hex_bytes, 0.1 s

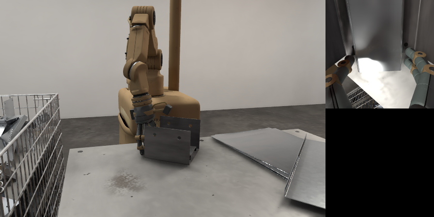R -32 282 731, 21 98 -8, -35 -1 -94, 80, tips 0 -48 122, 10 46 124, -10 46 123. Camera 299, 0 22 97, 100 -1 0

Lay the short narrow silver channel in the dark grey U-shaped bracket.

7CD8057A2800800800407800800800800800800800800800
